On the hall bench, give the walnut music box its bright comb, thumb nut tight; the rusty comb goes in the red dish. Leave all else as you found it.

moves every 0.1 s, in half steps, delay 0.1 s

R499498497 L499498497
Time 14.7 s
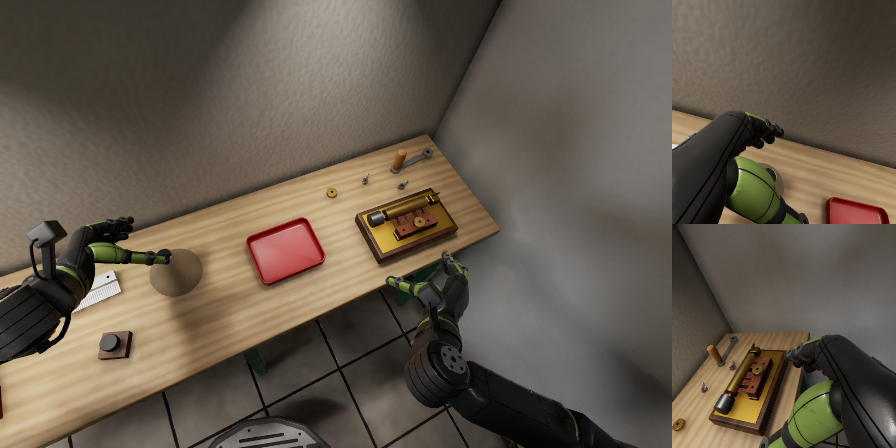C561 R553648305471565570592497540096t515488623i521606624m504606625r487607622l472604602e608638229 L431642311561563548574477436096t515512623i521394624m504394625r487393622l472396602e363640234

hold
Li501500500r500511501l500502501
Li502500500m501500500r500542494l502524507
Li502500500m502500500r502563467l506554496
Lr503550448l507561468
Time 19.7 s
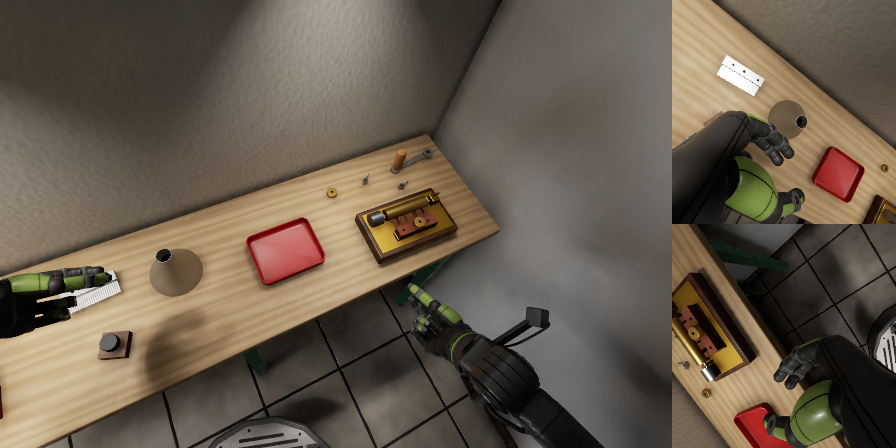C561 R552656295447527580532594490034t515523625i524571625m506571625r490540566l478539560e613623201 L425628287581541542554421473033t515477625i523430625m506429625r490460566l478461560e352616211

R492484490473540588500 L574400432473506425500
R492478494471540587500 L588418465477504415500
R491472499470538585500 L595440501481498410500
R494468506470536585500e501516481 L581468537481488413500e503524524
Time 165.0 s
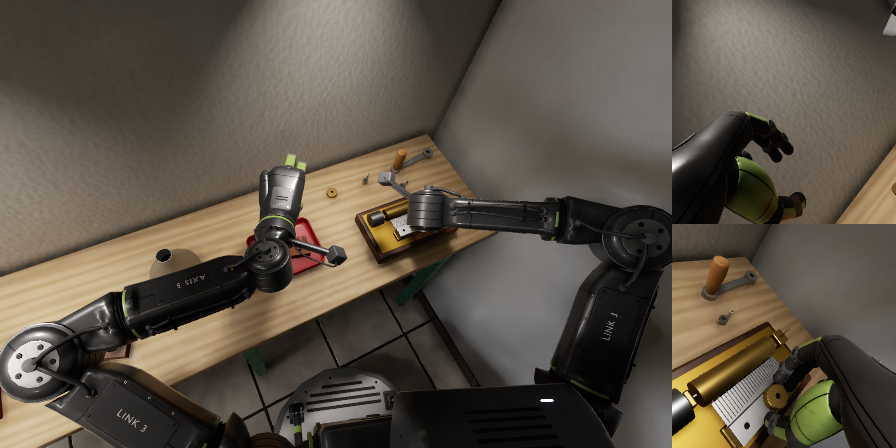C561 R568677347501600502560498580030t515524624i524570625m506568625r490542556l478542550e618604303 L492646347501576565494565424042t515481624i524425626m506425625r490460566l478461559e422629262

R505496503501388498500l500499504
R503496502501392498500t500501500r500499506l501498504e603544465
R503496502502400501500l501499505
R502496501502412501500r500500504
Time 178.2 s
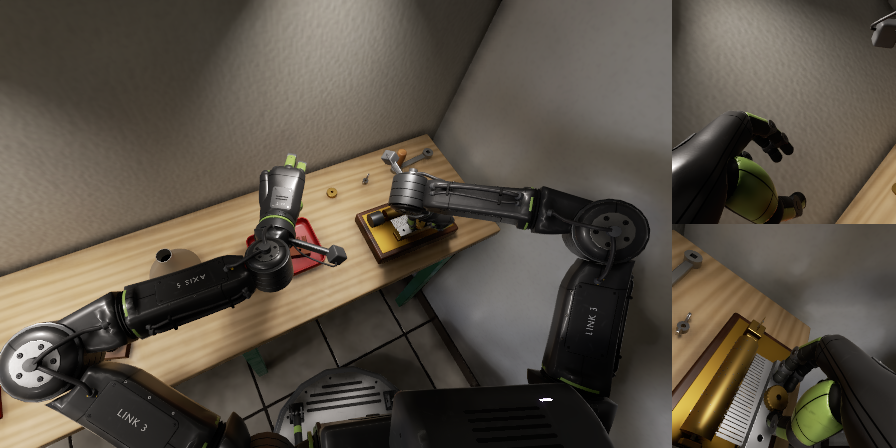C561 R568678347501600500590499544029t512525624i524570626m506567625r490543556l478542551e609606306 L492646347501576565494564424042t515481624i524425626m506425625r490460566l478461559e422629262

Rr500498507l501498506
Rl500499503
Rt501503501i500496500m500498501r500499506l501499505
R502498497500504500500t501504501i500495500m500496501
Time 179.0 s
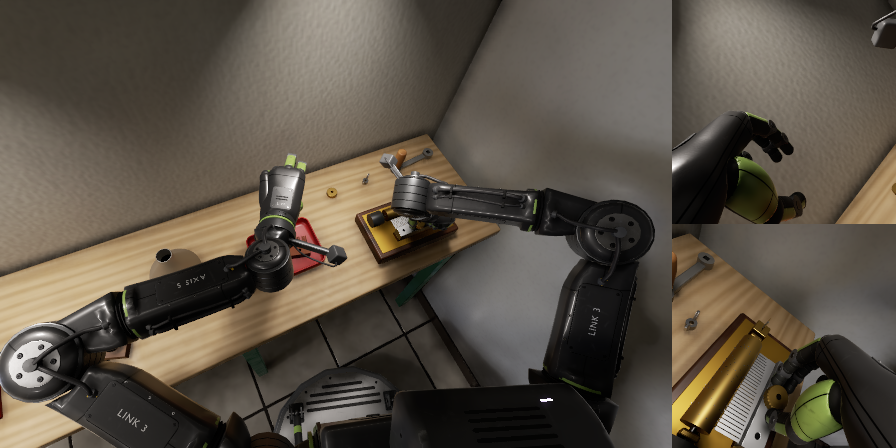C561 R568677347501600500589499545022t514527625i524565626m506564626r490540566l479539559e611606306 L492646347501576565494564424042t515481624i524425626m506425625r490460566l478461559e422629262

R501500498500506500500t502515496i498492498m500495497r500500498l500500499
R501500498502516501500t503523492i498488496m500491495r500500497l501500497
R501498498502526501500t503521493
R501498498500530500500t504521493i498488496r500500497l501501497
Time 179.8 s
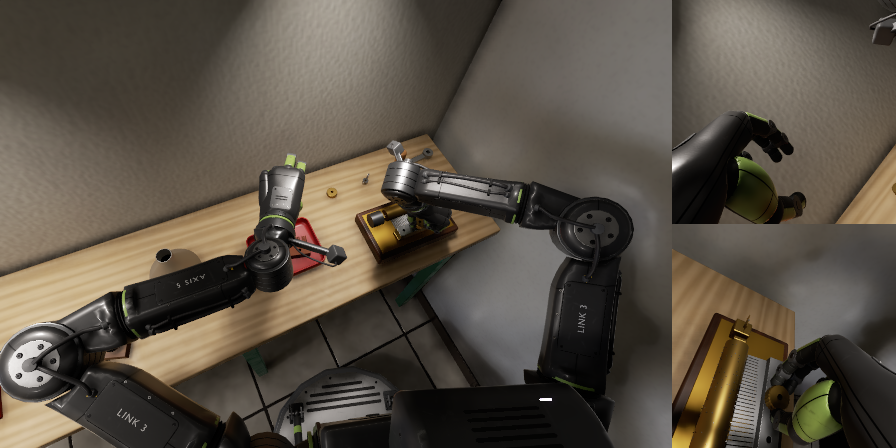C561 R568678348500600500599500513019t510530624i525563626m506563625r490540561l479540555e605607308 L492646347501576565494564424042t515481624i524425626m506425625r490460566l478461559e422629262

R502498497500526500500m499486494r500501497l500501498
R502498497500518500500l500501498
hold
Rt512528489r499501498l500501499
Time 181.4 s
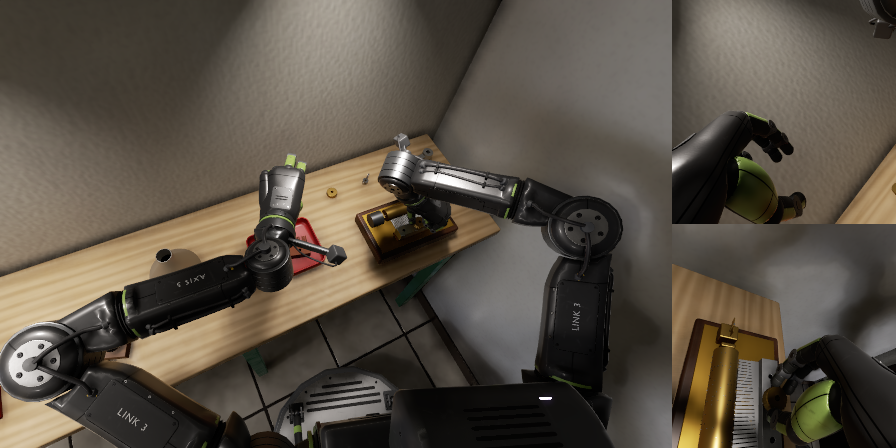C561 R568675348501600500600499499020t513529624i525563625m506564625r490543556l478542551e603609309 L492646347501576564494564424042t515481624i524425626m506425625r490460566l478461559e422629262

R503414495516462498500t501487500i500514500m500514500r500498504l500499502e517428446
R506406494528446497500t502480500i499521500m500520500r500499503l501497503e539428437
R509406494538436497500m500515500r500498507l500498505e562440436
R513412494544434491500t502491500m500508500r500499504l500499503e573458441
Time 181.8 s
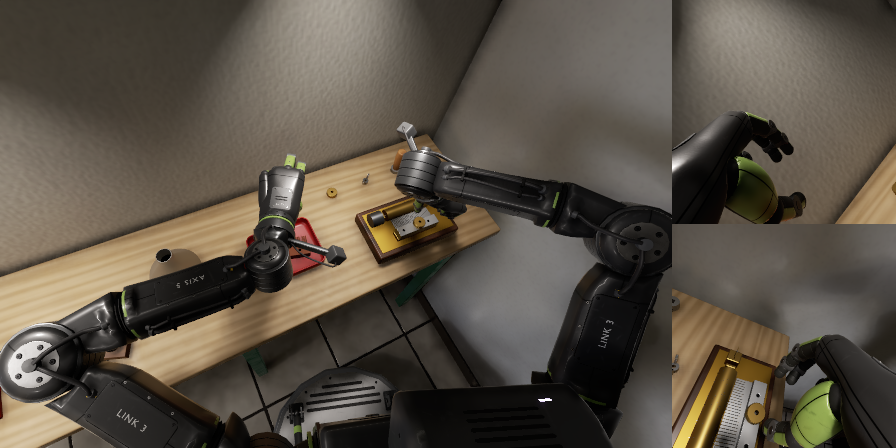C561 R568656348499599516595496530053t513513624i524580626m506581625r490542559l479539554e608595299 L492646347501576565494565424042t515481624i524425626m506425625r490460566l478461559e422629262

R514418497546436485500r500500504l500500502e578478448
R519420501547438481500r500500502l501500502e580488448
R528426504546442478500r500500502e588500448
R544452513541448474500r500500502e603538472
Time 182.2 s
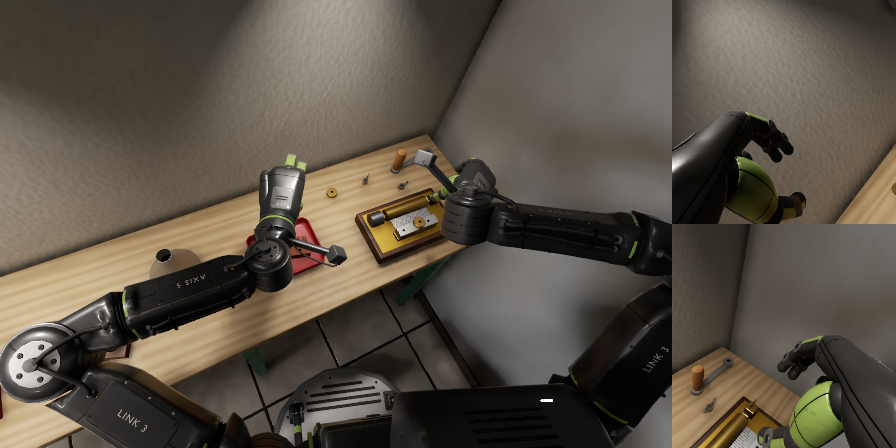C561 R572638349494588547569469565063t515508624i524586625m506585625r490541564l479539557e625589286 L492646347501576565494564424042t515481624i524425626m506425625r490460566l478461559e422629262

R556480521535456476500r500500502l500500502e608566490
R549510521522470481500r500499501e583560495
R532526514512482486500r500499501e548542496
R513520506e520522499
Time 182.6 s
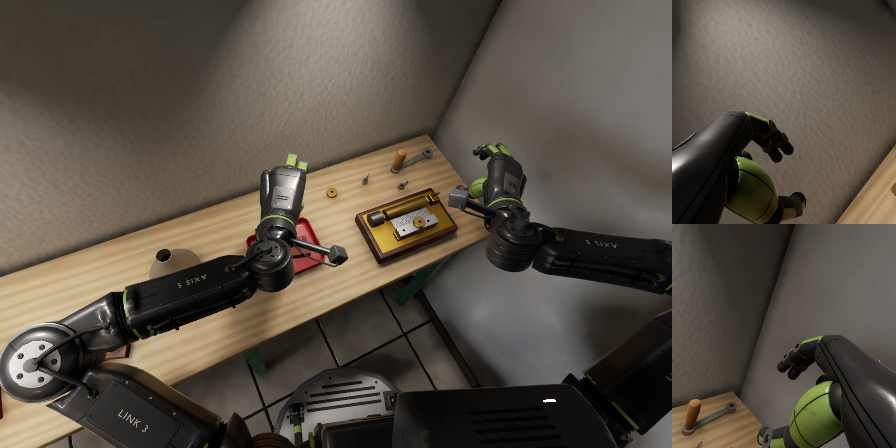C561 R581636353492577563542446573063t515508624i524586625m506585625r490541566l479539559e645599282 L493646347501576565494564424042t515481624i524425626m506425625r490460566l478461559e422629262

R502506501501498498500e506506499
hold
R501496498
hold
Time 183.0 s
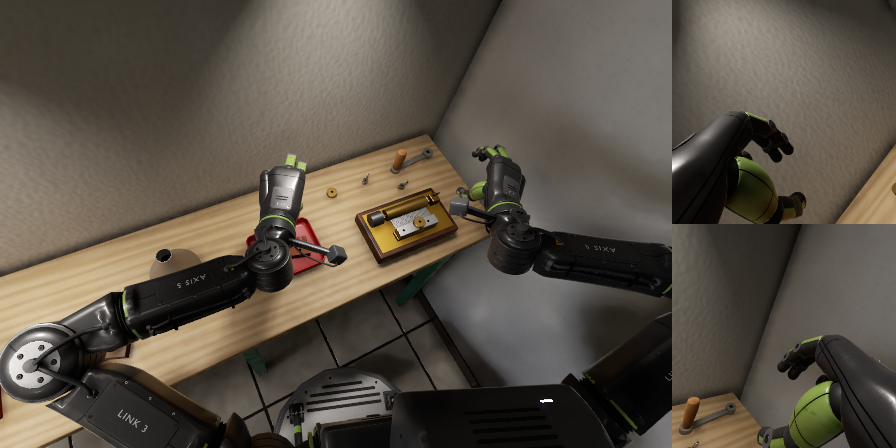C561 R582638354492577564539444573063t515508624i524586625m506585625r490540566l479539560e648602281 L492646347501576565494564424042t515481624i524425626m506425625r490460566l478461559e422629262

hold
hold
hold
hold
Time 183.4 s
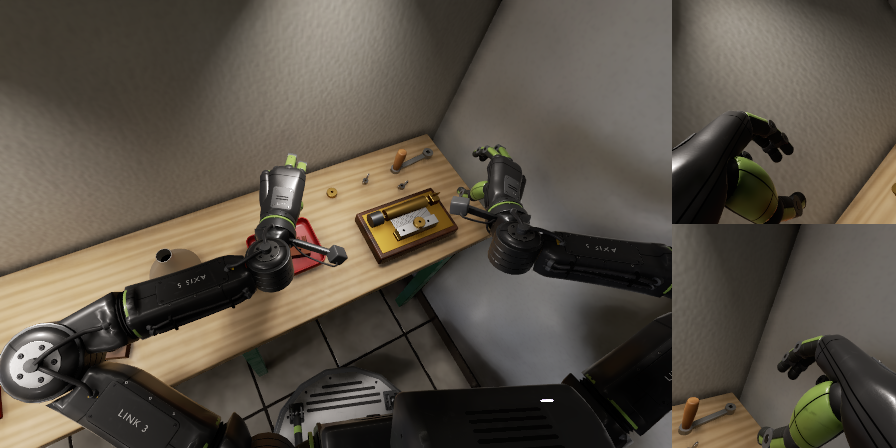C561 R582638354492577564539444573063t515508624i524586625m506585625r490540566l479539560e648602281 L492646347501576565494564424042t515481624i524425626m506425625r490460566l478461559e422629262

hold
hold
hold
hold
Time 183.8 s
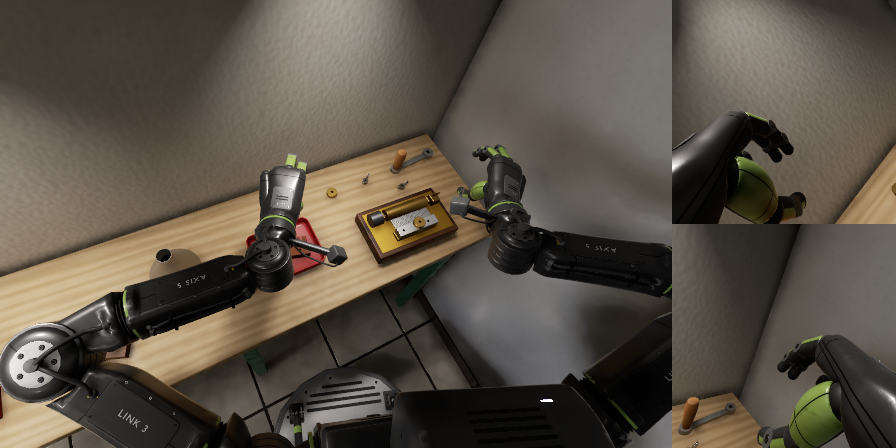C561 R582638354492577564539444573063t515508624i524586625m506585625r490540566l479539560e648602281 L492646347501576565494564424042t515481624i524425626m506425625r490460566l478461559e422629262

done
